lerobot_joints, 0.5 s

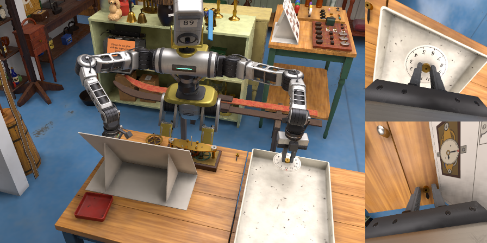R joints 106 45 -123 95 -80 68 -42, 470 -243 15, 0 0 -100, 100 -5 0, 28. L joints 101 69 -99 73 94 -92 8, 464 491 99, 0 0 -100, -8 100 0, 21. Torso joints 303. Base. Camera 1556 278 1049, -79 -16 -59, -19 98 0
{"right_j1.pos": 106.2, "right_j2.pos": 44.7, "right_j3.pos": -123.1, "right_j4.pos": 95.5, "right_j5.pos": -80.0, "right_j6.pos": 67.8, "right_j7.pos": -41.7, "right_grip.pos": 25, "left_j1.pos": 100.6, "left_j2.pos": 68.6, "left_j3.pos": -99.1, "left_j4.pos": 72.8, "left_j5.pos": 93.7, "left_j6.pos": -91.9, "left_j7.pos": 8.5, "left_grip.pos": 19, "t1.pos": 303.3, "forward.pos": 0.0, "left.pos": 0.0, "turn_left.pos": 0.0}

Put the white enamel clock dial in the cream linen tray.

{"right_j1.pos": 106.2, "right_j2.pos": 44.7, "right_j3.pos": -123.1, "right_j4.pos": 95.5, "right_j5.pos": -80.0, "right_j6.pos": 67.8, "right_j7.pos": -41.7, "right_grip.pos": 25, "left_j1.pos": 91.4, "left_j2.pos": 66.9, "left_j3.pos": -99.4, "left_j4.pos": 61.9, "left_j5.pos": 94.3, "left_j6.pos": -83.0, "left_j7.pos": -0.8, "left_grip.pos": 0, "t1.pos": 303.3, "forward.pos": 0.0, "left.pos": 0.0, "turn_left.pos": 0.0}
